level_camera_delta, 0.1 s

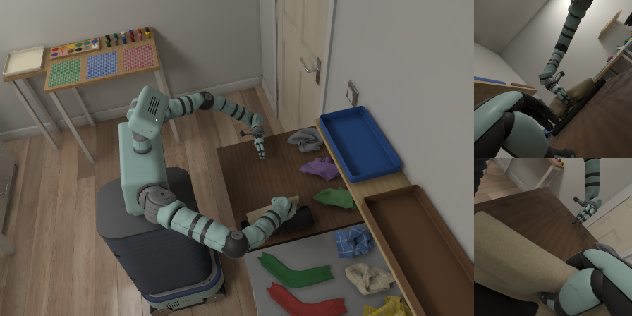R 39 1450 900, 0 100 0, -12 0 99, 0, tips 13 36 102, 18 48 104, 4 45 103. L -13 1460 1225, 12 71 -70, -12 71 70, 37, tips 13 -15 104, 17 -64 105, 3 -64 105. Base. Camera 2262, -7 76 64, 100 9 0

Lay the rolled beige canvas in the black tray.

R500501498499500507500t502510496i499491497m500498499 L500500500500500500501t500500500i500499500 B500500500
